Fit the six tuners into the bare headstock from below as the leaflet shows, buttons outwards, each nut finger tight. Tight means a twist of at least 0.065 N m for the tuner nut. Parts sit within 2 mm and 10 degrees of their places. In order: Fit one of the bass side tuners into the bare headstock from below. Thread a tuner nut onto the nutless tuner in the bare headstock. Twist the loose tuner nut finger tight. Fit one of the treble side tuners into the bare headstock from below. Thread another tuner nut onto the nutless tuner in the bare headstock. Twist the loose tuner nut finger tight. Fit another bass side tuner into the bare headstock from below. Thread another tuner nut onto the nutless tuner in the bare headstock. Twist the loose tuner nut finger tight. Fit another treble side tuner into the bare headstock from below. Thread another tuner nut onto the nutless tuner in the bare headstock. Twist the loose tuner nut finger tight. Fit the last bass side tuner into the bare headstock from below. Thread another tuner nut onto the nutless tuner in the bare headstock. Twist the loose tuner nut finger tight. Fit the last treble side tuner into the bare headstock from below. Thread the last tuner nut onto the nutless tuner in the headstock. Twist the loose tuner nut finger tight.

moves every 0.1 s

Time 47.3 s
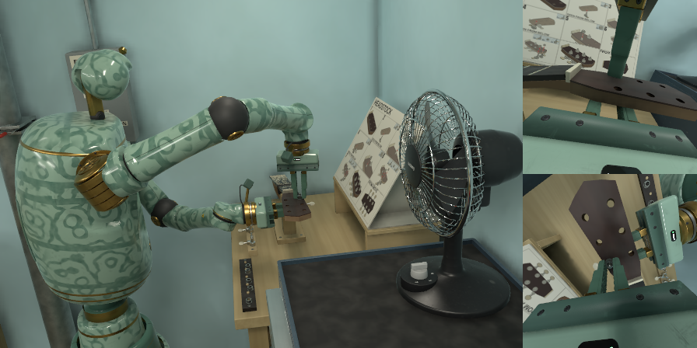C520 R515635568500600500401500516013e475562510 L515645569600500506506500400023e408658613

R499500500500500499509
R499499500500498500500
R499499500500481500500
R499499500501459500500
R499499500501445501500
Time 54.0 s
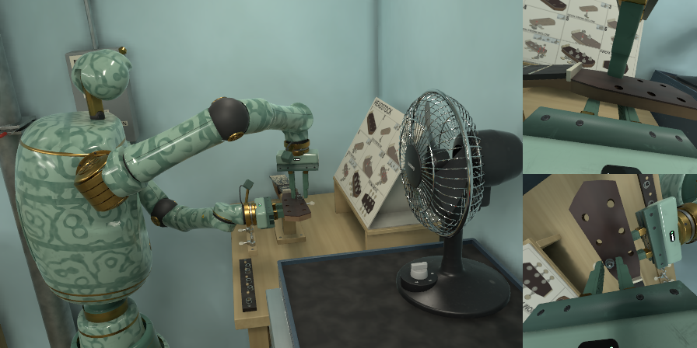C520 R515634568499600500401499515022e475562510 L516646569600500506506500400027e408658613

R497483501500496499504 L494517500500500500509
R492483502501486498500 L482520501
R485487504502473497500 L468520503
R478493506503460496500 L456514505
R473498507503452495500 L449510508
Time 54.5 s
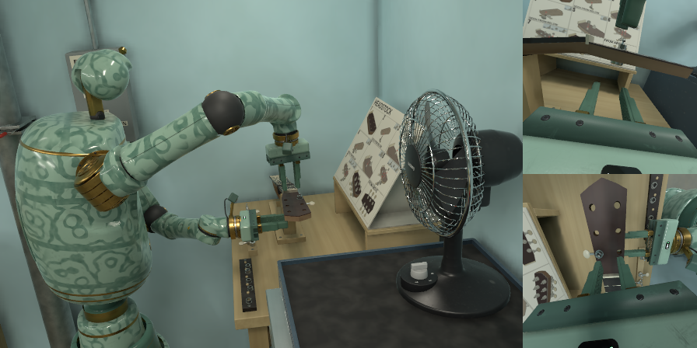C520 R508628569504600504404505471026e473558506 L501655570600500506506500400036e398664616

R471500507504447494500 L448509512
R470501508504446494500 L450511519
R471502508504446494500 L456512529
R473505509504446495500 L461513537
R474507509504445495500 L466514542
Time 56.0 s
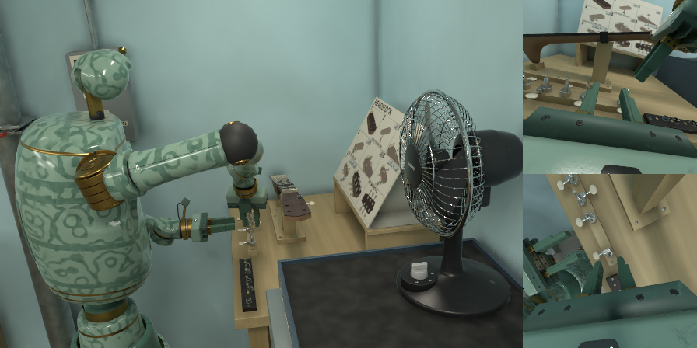C520 R478661586502595532598503483026e479575505 L463667601600500507507501400036e359666649

R498511503501489497500
hold
hold
R500499500500500500500
hold
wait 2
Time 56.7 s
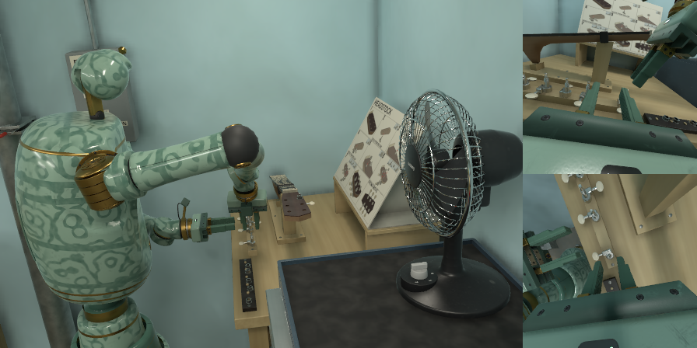C520 R478664587501594533600501493026e479577506 L463667601600500507507501400036e359666649

hold
R499505501
R499511503
R499519506
R499523507500500499500
R498521506
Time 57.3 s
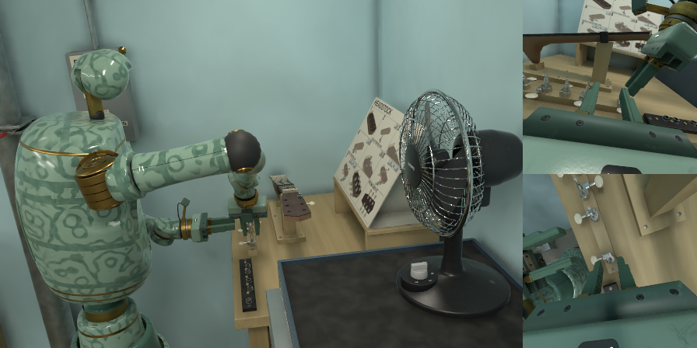C520 R477671589502594533600501493026e480582510 L463667601600500507507501400036e359666649

R499515504
R499507503
R500502501
hold
R500500500500500500474
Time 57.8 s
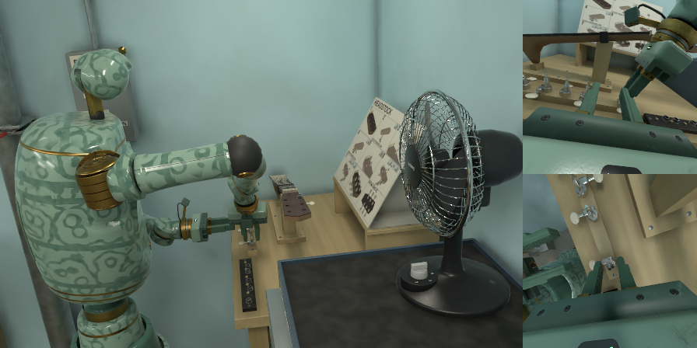C520 R477675591502594533600500493026e480585512 L463667601600500507507501400036e359666649

hold
hold
hold
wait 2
R500492499
R500483500
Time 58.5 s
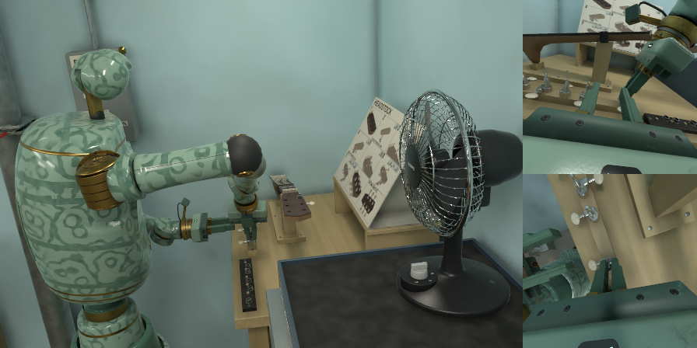C520 R477673591502594533600500493008e480584512 L463667601600500507507501400036e359666649

R500470501
R499461504500499500500
R498464515500495500500
R497476526499491501500
R497488527499491500500
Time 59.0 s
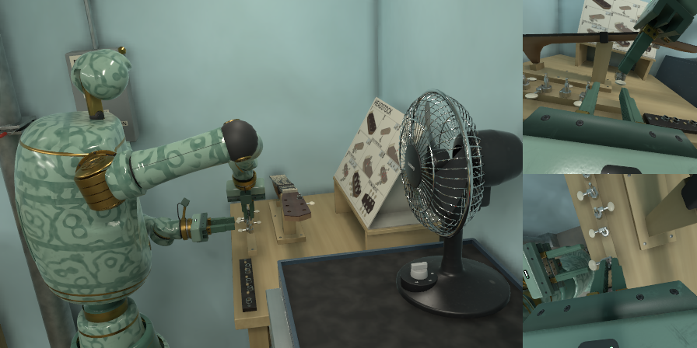C520 R476658598499595532600500502008e479576513 L463667601600500507507501400036e359666649

R498494521500493500500
R498498510
R499499503501499500500
R500500500
hold
hold
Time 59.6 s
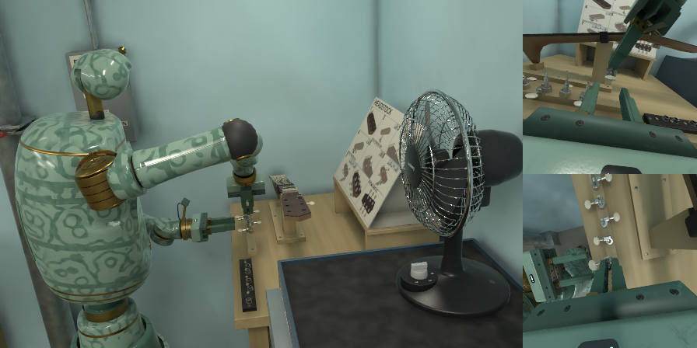C520 R476658602498594533600500506008e479577518 L463667601600500507507501400036e359666649

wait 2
L507496500500499500500
L516493501
L524493502500498500500
L527494502
L524496501e522501497
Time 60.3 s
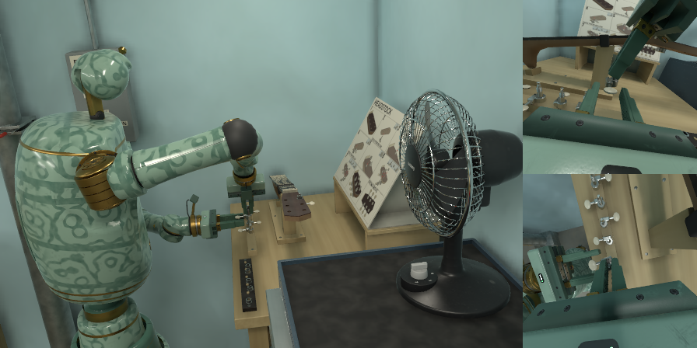C520 R476658602498594533600500506008e479576518 L472665602600500509509501400036e365667647

L519497501
L510499501
L503499500
hold
L500499499500500500464
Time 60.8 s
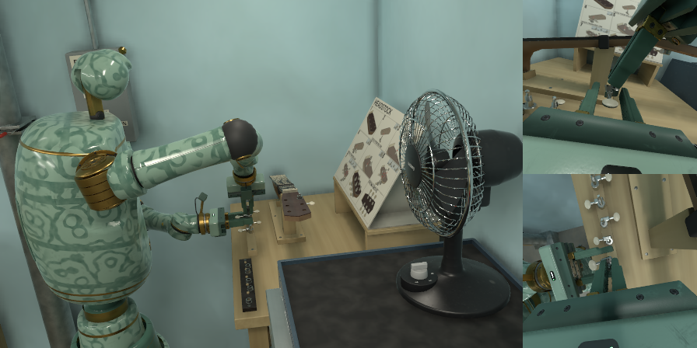C520 R476658602498594533600500506008e479576518 L477664603600500509509501400036e370667647

hold
hold
hold
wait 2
R499500500500500500514
hold
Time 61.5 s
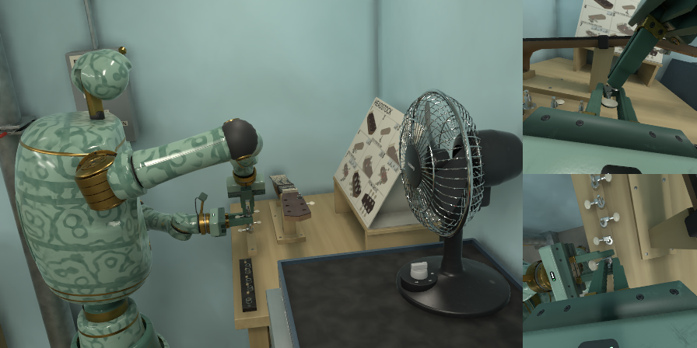C520 R476658602498594533600500506022e479576518 L477664603600500509509501400024e370667647

hold
hold
R500498496
R500496490
R499496479498500500500e499491484 L499500500
R498497465496500500500e498488476
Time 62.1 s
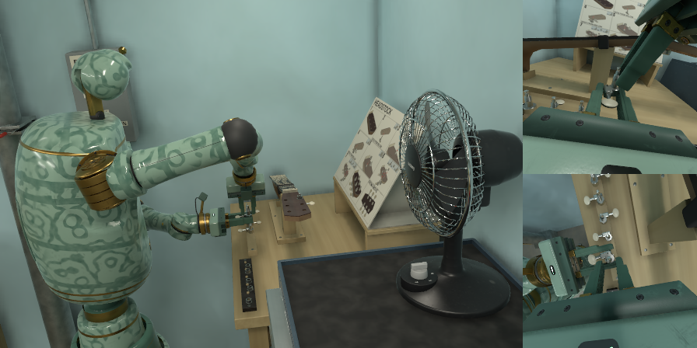C520 R476657598498595532600500506022e479575514 L477664603600500509509500400024e370667647

R496501455492500500500e497487476
R495507449487500500500e496487481
R494513448484500500500e496488488
R494515448482500499500e496489496
R494521452484499499500e499497497
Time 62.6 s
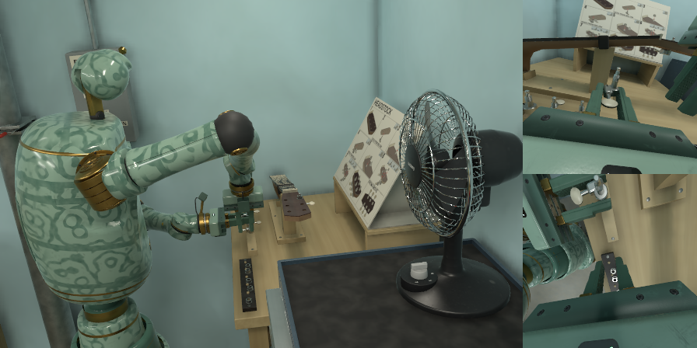C520 R475660575499599514600500506022e477569505 L477664603600500509509501400024e370667647

R496528461488499500500e503513493 L500500500
R498529473e505523490
R499524484497500500500e505525490
R499514493e503519493
R499505499e502510497
